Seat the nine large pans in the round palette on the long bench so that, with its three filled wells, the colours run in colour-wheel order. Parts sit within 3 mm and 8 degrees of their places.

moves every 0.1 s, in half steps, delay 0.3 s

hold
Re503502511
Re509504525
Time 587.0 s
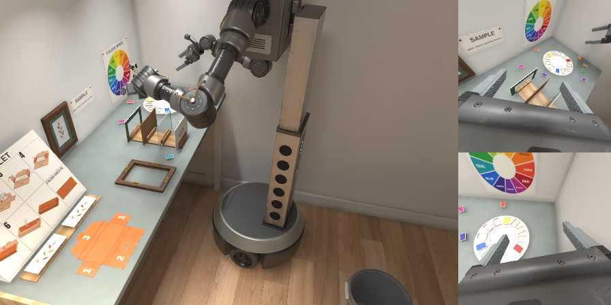C537 R435689701423562516502478597110e548674664 L410667575464554576591502541110e483635483

hold
hold
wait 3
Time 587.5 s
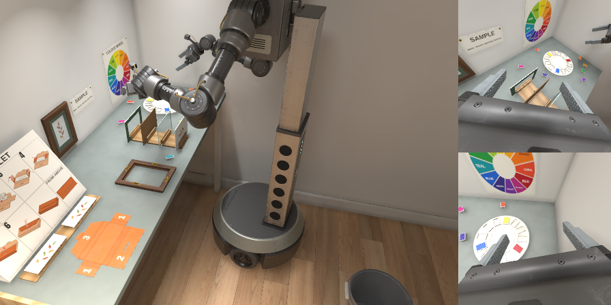C537 R435689701423562516502478597110e549674668 L410667575464554576591502541110e483635483

B500500503
B500500508
B500500515
B500500521
B500500526
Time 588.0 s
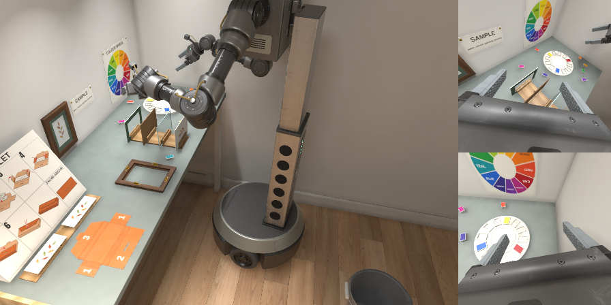C537 R435689701423562516502478597110e549674668 L410668574464554576591502542110e483635483

L501500498 B500500532
B500500537
R498500499 B500500543
L501498498 B500500547
B500500552
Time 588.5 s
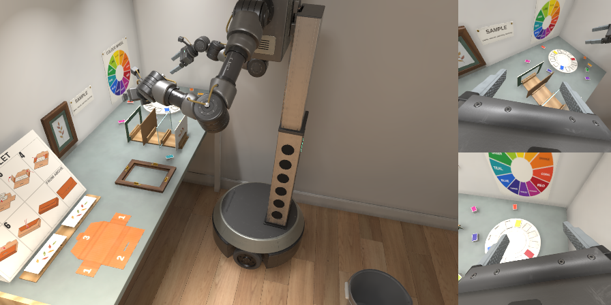C537 R427689689422562508493478597110e544674667 L414668561457554572586502550110e494635477

R501498498 L501500498 B500500557
B500500561
B500500565
B500500569
B500500573
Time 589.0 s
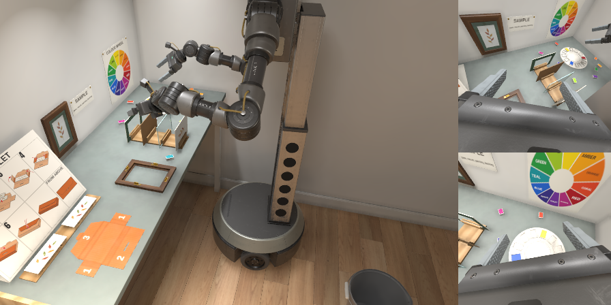C537 R413689662422562493474478594110e533674663 L426668533444554562575502566110e519634467

B500500576
R501500498 L503500499 B500500577
B500500581
B500500583
L500498500 B500500584
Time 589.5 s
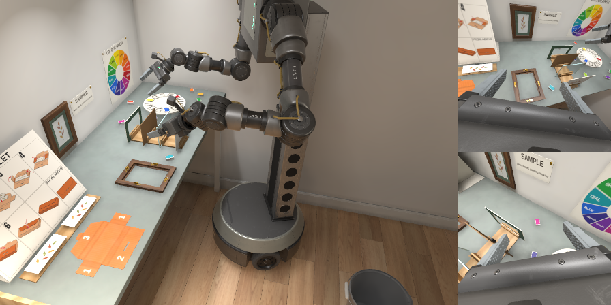C537 R404689621426562473450478584110e519674654 L450668501429554545555502584110e556634462

B500500586
B500500586
B500500586
B500500587
B500500586
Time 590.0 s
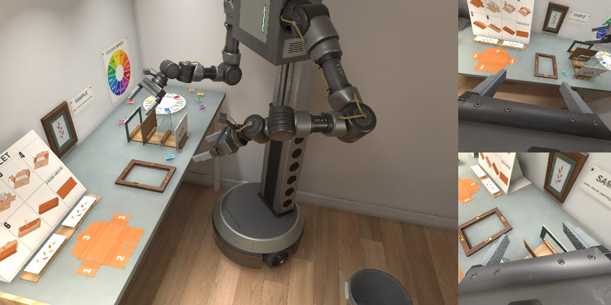C537 R407689572439562451427478564110e507674640 L489667472418554521526502596110e602634468

B500500586
B500500583
B500500583
B500500581
B500500577
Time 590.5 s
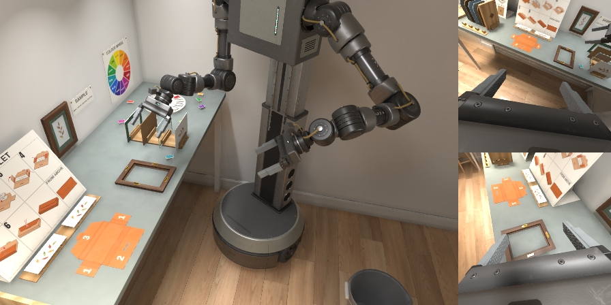C537 R426689526457562434410478537110e499674622 L535667457416554494494502600110e643634489

B500500575
R499500502 B500500572
B500500569
B500500565
B500500560
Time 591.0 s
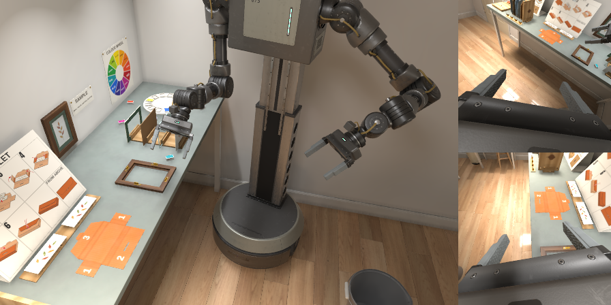C537 R456689491478562425403478510110e497674604 L580667457421554470466502594110e674634520

L497500501 B500500555
R497500501 B500500551
B500500546
B500500541
B500500536
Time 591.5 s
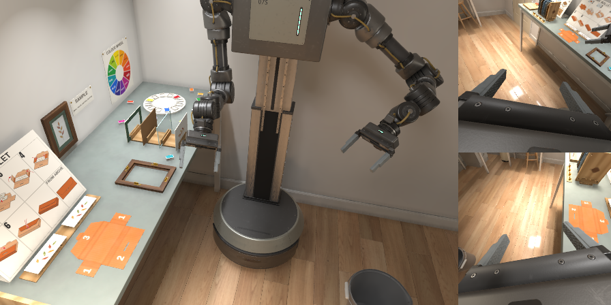C537 R485689471496562422403478487110e500674590 L613668466430554453445502583110e692634550

B500500531
R497500501 L498500499 B500500525
B500500519
B500500513
R497500501 L496498498 B500500507
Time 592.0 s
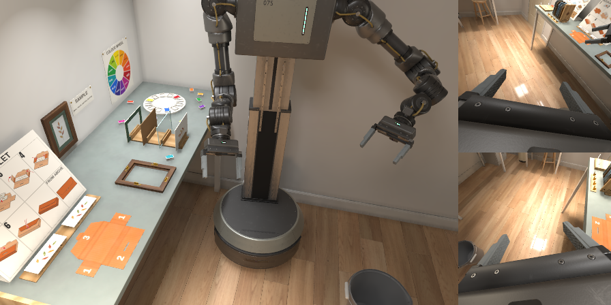C537 R504689462507562422406478474110e503674581 L633668475438554443434502575110e699634570

B502500502
B509500500
B519500499
L500504496 B530500499
B541500499
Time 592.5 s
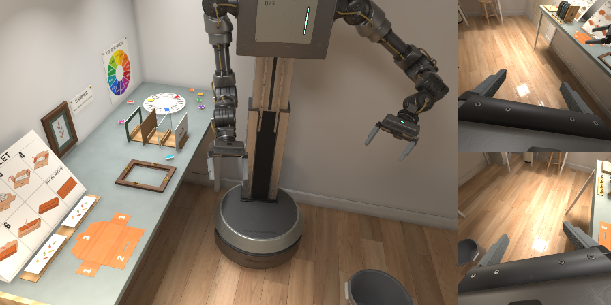C537 R509689460510562422407478471110e504674579 L637667477440554441431502573110e700634576

B549500499
B556500499
B561500499
B565500498
B567500498
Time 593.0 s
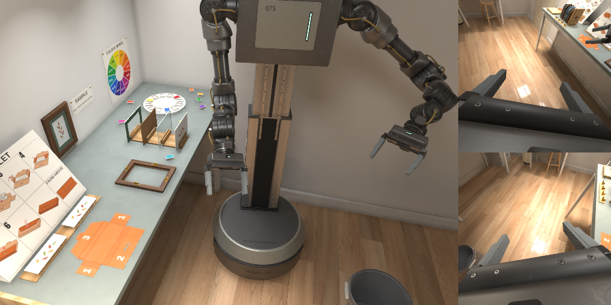C537 R508689440510562422407478471110e503674561 L635667457440554441431502573110e699635558

B568500499
B566500499
B562500499
B556500499
B549500499
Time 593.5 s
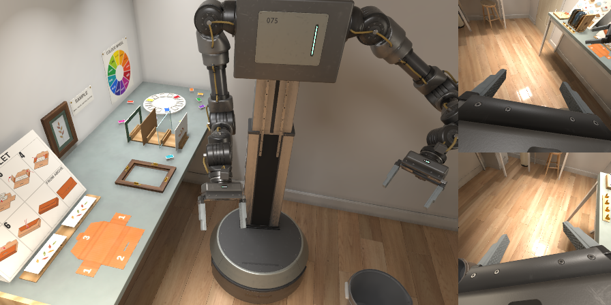C537 R505689404509562422407478471110e502674527 L633668420439554442432502573110e697634523

B541500499
B532500499
B521500499
B510500500
B503500498
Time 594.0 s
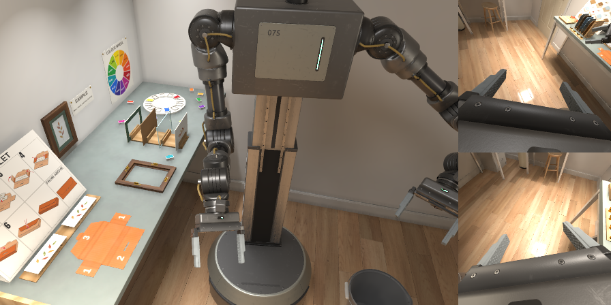C537 R504689377509562422407478472110e500674498 L631668393439554442432502573110e696634493

B500500493
B499500485
B499500476
L497502494 B500500469
R496502498 B501500462
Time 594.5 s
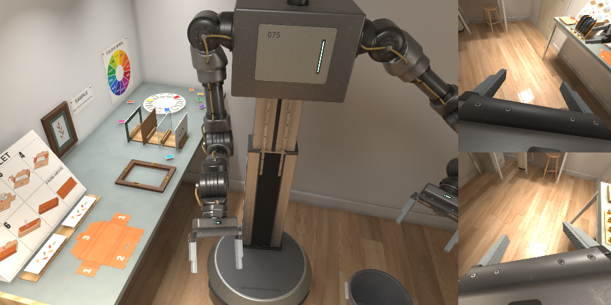C537 R501688375508562422406478473110e500674492 L629667389438554443433502574110e695634486

B500500456
L498498504 B500500450
R498498504 L498498504 B500500444
B500500439
L496500498 B500500434
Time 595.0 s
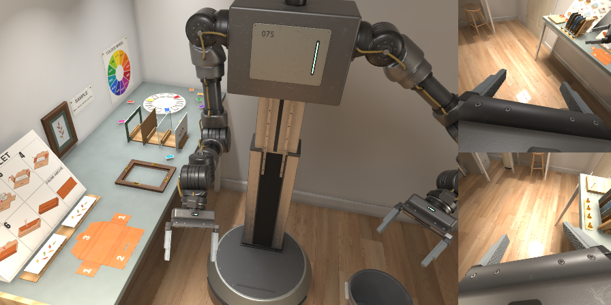C537 R482689383497562422404478486110e497674499 L610668379431554452444502583110e690635469

B500500428
B500500424
B500500422
R499500502 B500500419
B500500418
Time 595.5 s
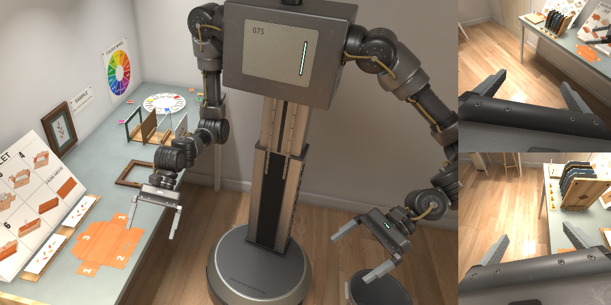C537 R450689405478562425403478510110e493674514 L574667370421554470466502594110e674635438

L500500500 B500500415
B500500415
B500500415
B500500416
B500500418
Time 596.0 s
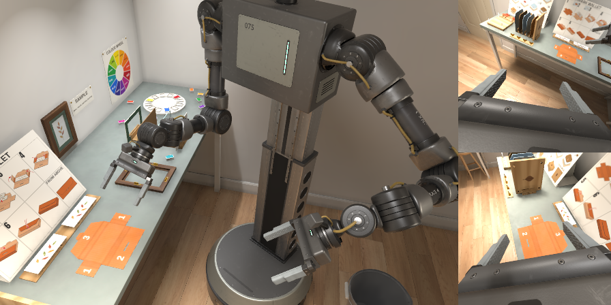C537 R420689442456562435411478539110e494674532 L527667371416554495496502600110e644635406

B500500420
B500500421
B500500426
B500500429
B500500434
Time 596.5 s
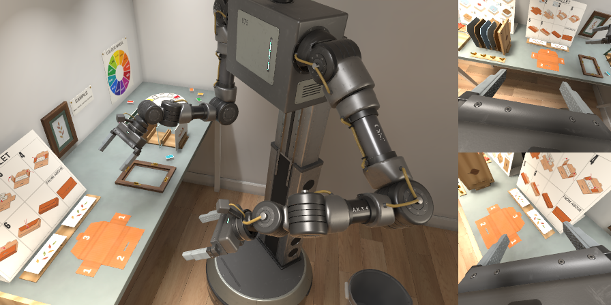C537 R403689487438562451427478564110e501674550 L483667386419554521527502596110e604635384

B500500439
B500500444
B500500450
L503500499 B500500457
R501500498 B500500464
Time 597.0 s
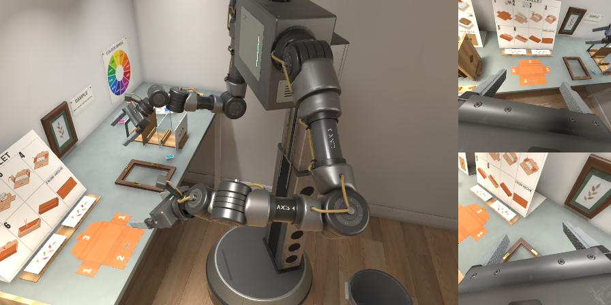C537 R400689526428562468445478581110e511674563 L452667408427554541550502587110e567635375

B500500470
B500500477
L501500498 B500500485
R499498497 L502500496 B500500493
hold
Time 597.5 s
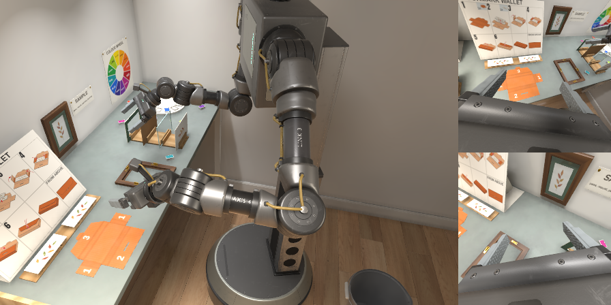C537 R402689547424562479457478588110e518674569 L437667424433554551562502579110e545635375

hold
hold
hold
hold
L500502500
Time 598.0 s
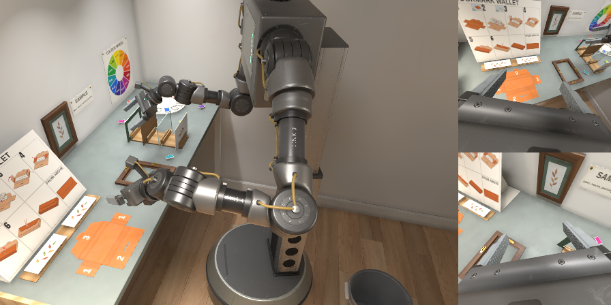C537 R403689550424562480459478589110e519674570 L436668426434554552563502577110e541634375

R500498500 L500506500
Re496512498 L500510500e500512500
Re494520499 L500516500e498518499
Re494526499 L500522500e499524497
Re491526500 L500526500e500526500
Re489530499 L502530501e500532500
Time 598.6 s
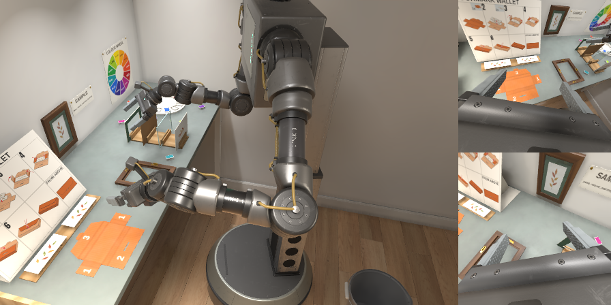C537 R402688550424562480459478588110e519675570 L436669425434554552563502577110e541635375

Re487534499 L502534501e500536500
Re484536500 L500538500e500538500
R500498500e483538502 L500542500e500542500
Re480540503 L499542502e500542500
Re478540506 L499544502e500544500
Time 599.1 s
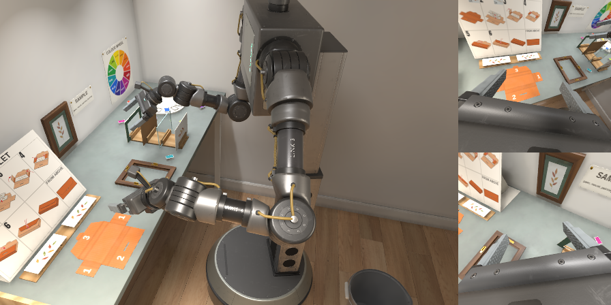C537 R403689550424562480459478589110e517682569 L436676425434554552563502577110e542643375

Re475540512 L500544500e500544500
Re473538515 L500544500e500544500
Re472538519 L500544500e500544500
Re468538521 L500544500e500544500
Re467538523 L500540500e500542500
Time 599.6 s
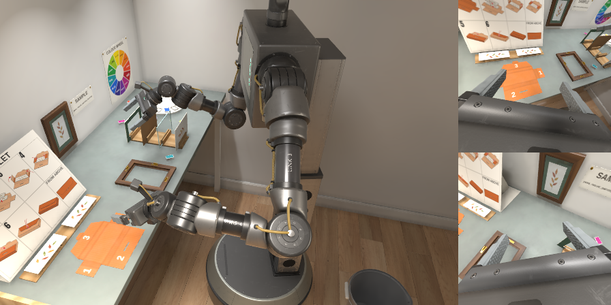C537 R403688550424562480459478589110e511692571 L436688426434554552563502577110e542654375

Re466536520 L500536500e499540497
Re471530516 L500532500e499534497
R500500500e476524510 L500528500e500528500
Re483518506 L502524501e500524500
Re486514504 L502518501e500520500
